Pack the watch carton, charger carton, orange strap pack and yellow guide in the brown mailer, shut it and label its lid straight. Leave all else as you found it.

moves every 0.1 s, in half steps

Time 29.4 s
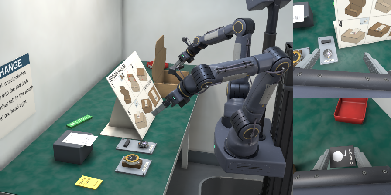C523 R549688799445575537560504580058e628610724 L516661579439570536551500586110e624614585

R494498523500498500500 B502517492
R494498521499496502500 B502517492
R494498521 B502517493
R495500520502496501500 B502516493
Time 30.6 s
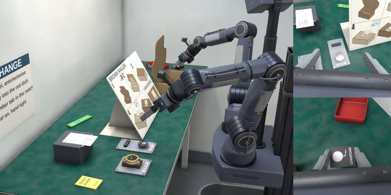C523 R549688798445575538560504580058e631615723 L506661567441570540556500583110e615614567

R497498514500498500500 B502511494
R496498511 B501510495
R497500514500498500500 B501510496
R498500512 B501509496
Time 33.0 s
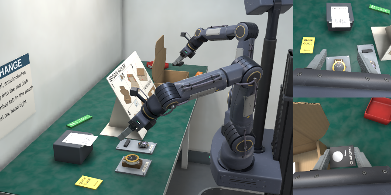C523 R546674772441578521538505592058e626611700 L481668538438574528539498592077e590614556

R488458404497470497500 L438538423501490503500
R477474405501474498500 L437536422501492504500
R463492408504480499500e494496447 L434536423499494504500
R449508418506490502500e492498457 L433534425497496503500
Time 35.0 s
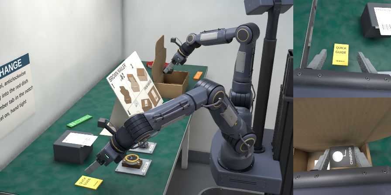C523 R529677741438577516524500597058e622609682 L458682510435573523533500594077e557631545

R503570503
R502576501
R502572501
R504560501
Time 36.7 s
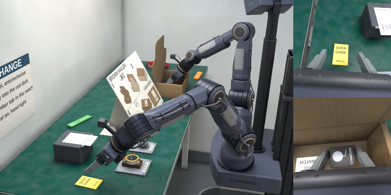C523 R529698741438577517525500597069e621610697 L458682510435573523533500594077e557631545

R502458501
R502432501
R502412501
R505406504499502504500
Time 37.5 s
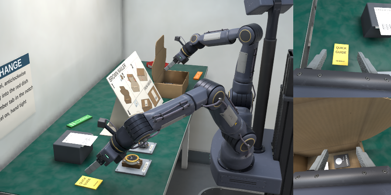C523 R532672744432569523535503594069e626609678 L458682510435573523533500594077e557631545

R528490529503526529500
R528494529501526526500
R529496532501526526500
R532496535502528524500
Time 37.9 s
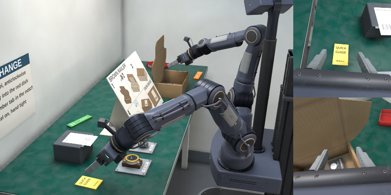C523 R537670751425554538550510586069e633610677 L458682510435573523533500594077e556631545

R535500538503530522500
R540504542502532518500
R545510548502534513500
R545510552501536509500
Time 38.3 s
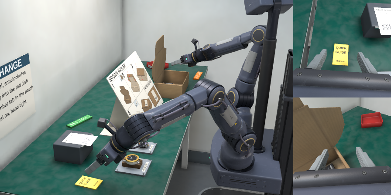C523 R545671760429544555567517572069e642611684 L458682510435573523533500594077e556631545

R546514555498536506500
R548514555497538503500
R548514551496538501500
R546514544494536498500
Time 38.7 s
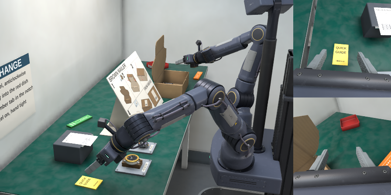C523 R554674771445544571583520551069e640611686 L458682510435573523533500594077e556631545

R547514540492536497500
R543512534491534495500
R542512530487534493500
R540512525486534493500
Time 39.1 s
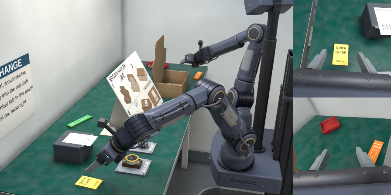C523 R563677778467551580594520527069e637610689 L458682510435573523533500594077e556631545

R539510520486534493500
R536512517484532490500
R535510515483532489500
R534510512483530489500
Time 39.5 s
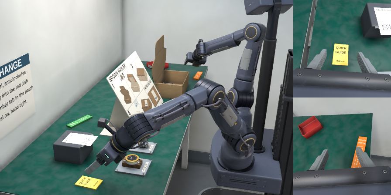C523 R571679782489561578599515502069e635611695 L458682510435573523533500594077e556631545

R535508510483532489500
R535508508481532489500
R533508508480530491500
R528506506484526492500
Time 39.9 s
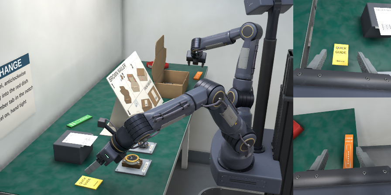C523 R578681784511571569597506478069e632612703 L458682510435573523533500594077e556631545

R522504504487520493500
R515502501491514495500
R510502501
R504500501
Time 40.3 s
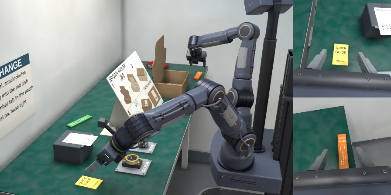C523 R581682785521575562595500467069e630613707 L458682510435573523533500594077e557631545

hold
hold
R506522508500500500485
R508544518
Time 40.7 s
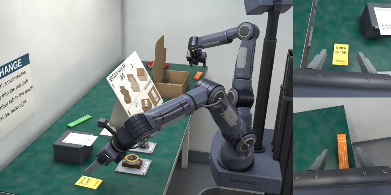C523 R581685786522575562595500467069e630613708 L458682510435573523533500594077e557631545

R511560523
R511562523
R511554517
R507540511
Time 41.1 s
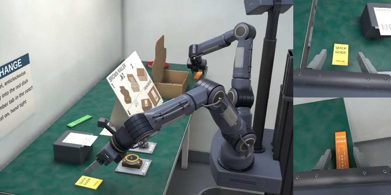C523 R583697790522575562595500467054e627615715 L458682510435573523533500594077e557631545

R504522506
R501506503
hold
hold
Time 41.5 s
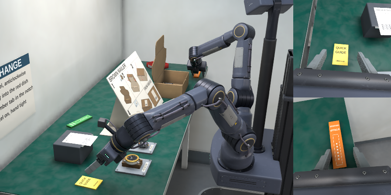C523 R583699790522575562595500467054e627616716 L458682510435573523533500594077e557631545

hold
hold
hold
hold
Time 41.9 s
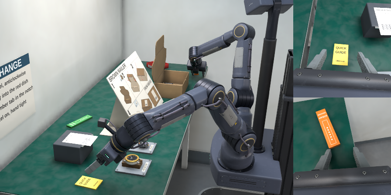C523 R583699790522575562595500467054e627616716 L458682510435573523533500594077e557631545

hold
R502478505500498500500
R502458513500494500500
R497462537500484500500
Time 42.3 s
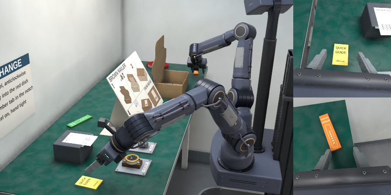C523 R583694792520575563596500471054e628615714 L458682510435573523533500594077e557631545

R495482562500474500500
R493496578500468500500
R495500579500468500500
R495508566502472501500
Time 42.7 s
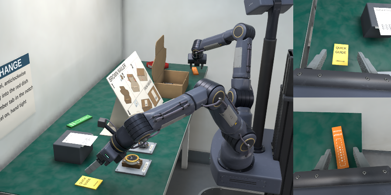C523 R581693808506575566600499492054e627616717 L458682510435573523533500594077e557631545

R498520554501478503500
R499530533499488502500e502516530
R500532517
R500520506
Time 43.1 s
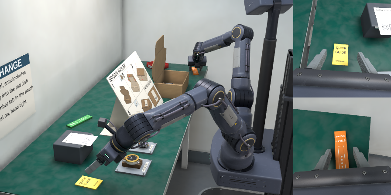C523 R580699814500576566600500499054e627619723 L458682510435573523533500594077e557631545

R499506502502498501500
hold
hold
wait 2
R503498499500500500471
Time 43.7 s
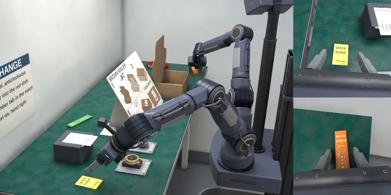C523 R580699814500575566600500500054e627620724 L458682510435573523533500594077e557631545

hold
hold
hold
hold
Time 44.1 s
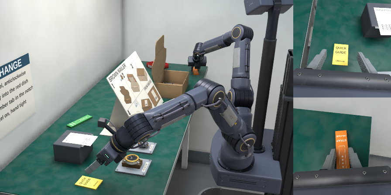C523 R580699814500575566600500500030e627620723 L458682510435573523533500594077e557631545

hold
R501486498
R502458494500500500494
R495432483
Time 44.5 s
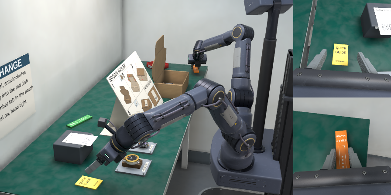C523 R580693814500575566600500500030e627619721 L458682510435573523533500594077e557631545

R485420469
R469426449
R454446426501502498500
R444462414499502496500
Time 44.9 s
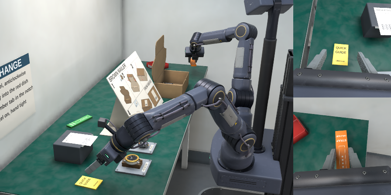C523 R572680801501575566600499500030e628615713 L458682510435573523533500594077e557631545

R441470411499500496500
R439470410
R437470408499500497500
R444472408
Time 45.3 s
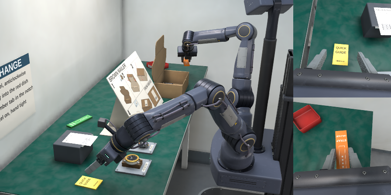C523 R560674781503575566600497500030e629614711 L458682510435573523533500594077e557631545

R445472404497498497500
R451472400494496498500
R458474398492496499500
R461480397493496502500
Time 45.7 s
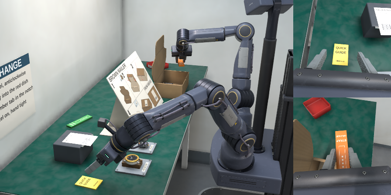C523 R550668760502577564600496503030e627615713 L458682510435573523533500594077e557631545

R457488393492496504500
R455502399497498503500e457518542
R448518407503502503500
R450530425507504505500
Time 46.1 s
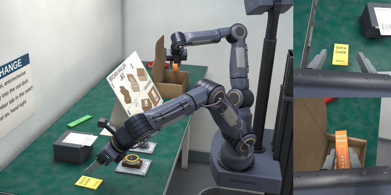C523 R540670739499577564600498503030e618618721 L458682510435573523533500594077e557631545

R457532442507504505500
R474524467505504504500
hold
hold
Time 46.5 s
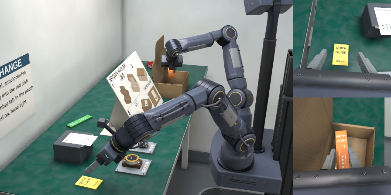C523 R535674732499575566600500501030e607622725 L457682510435573523533500594077e557631545

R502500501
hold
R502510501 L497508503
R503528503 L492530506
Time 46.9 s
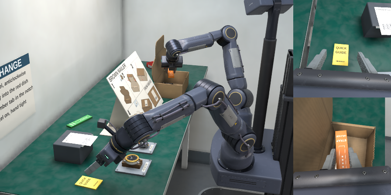C523 R535675732499575566600500501030e607622725 L457683510435572523533500594077e556631545

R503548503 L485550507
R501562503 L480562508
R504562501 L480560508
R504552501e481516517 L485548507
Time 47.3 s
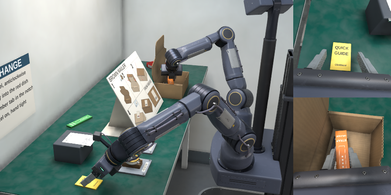C523 R535688733499575566600500501030e604624727 L453696512435573523533500594077e552635544

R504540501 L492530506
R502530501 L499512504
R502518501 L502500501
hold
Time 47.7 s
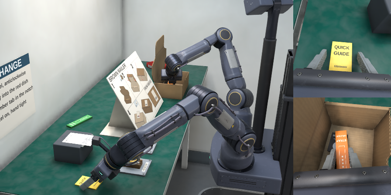C523 R535693733499575566600500501030e602626729 L452699512435573523533500594077e551636544

hold
hold
R502500501500500500511 L502498501499500502475
hold
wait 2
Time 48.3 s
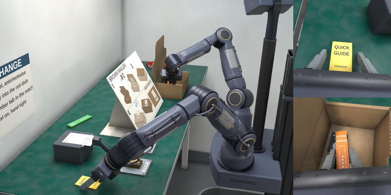C523 R535693733499575566600500501040e602626729 L452699512435572523533500594077e551636543

hold
hold
hold
hold
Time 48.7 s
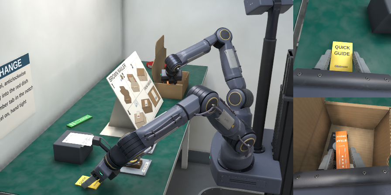C523 R535693733499575566600500501041e602626729 L452699512435572523533500594054e551636543

R502484501 L502482501
R502460501 L507456498
R502432501 L515432505500502500500
R504412501 L524420521503508499500
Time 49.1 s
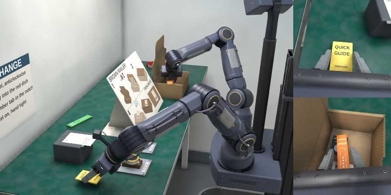C523 R535686733499575566600500501041e604624727 L453691512435572523534500594054e553634545

R504416508504496506500 L536428547506514500500
R505436517512486515500 L550448573508522501500
R506454524517480523500 L562460594511528500500
R506472524517480523500 L562470599511530500500
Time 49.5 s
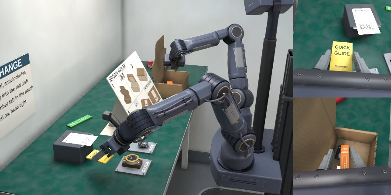C523 R536671736487570570599509510041e616618721 L462680526439570536547495588054e562626548

R506480524517480523500 L562474601511532500500
R506484524519478524500 L564474601513532500500
R507482522518478526500 L567472603513532500500
R508482520517478525500 L565472602511532500500
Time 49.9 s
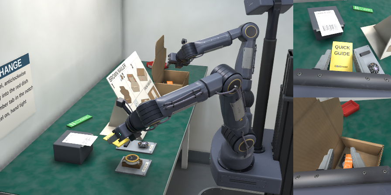C523 R536668740465556575593524526041e632613707 L475674548449566555565489575054e573620552

R507480522517476523500e557488412 L564472599511530500500
R506480524517474519500 L565474598511530500500
R506478524517472517500 L567472598511530500500
R506474524516470514500 L566472600510528501500
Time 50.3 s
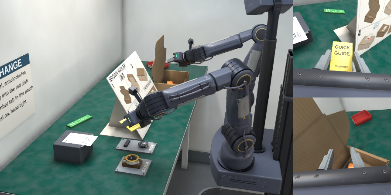C523 R537663745444540572583532546041e642612691 L488669569462562569580484558054e582616555

R506472525516468510500 L569474599510528501500
R504470525514466507500 L569476597509526503500
R502472524512466502500 L567478592508524503500
R504472525512466496500 L569478593507524505500
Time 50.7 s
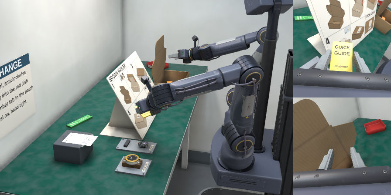C523 R538658750426530560567530567041e648613685 L502664589475556579589483541054e592614556

R504472525512466491500 L571478593507522505500
R503474522509468486500 L570478591504520506500
R501472520508470484500 L571480591504520506500
R503474516506472479500 L570482589504518506500
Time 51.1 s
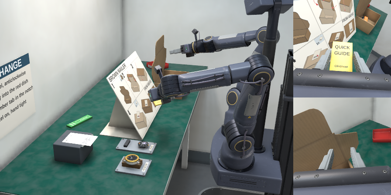C523 R538652755417533544552519583041e645612682 L516660609485553584595485526054e602613557

R502478511502474475500 L570484589504516508500
R504482512499478472500 L571484587503516510500
R504484512498480470500 L572484590503514510500
R505484510500480470500 L568486588501512509500
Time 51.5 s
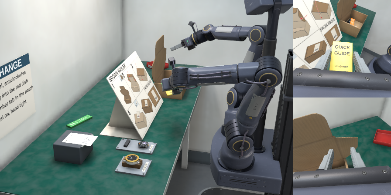C523 R539648758419550530540509591041e637610681 L531656629491550586598491515054e610615556

R505482510500480470500 L567490592501514509500
R507482511500480470500 L560492594501514509500
R506484508499482472500 L554496598499514508500
R504488506499486478500 L547500600497512508500
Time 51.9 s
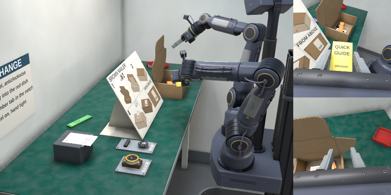C523 R540645760428566520527501596041e633610689 L543655649496550586600498506054e609615554

R502492505498492487500 L539504603495512507500
R501496503500496494500 L529506604495514507500
L519510607494514504500
R501498498 L512514610492512504500
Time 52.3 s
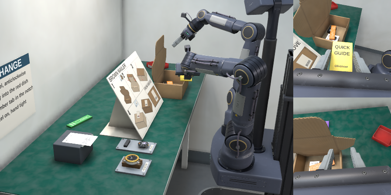C523 R540644761432571517524500597041e632610693 L550657671503554584600502495054e590614557

L502518607492510504500
L495520604492510504500
L486526605490510503500
L479528601489510500500
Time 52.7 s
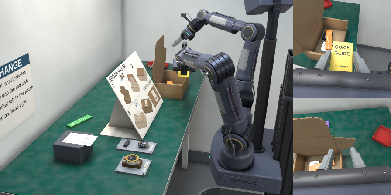C523 R540644761431571517524500597041e632610693 L549661694508560580599503487054e567616573

L472532602487510500500e428530612
L468534601487508502500e439536616
L469534597487508502500
L470530596487508502500
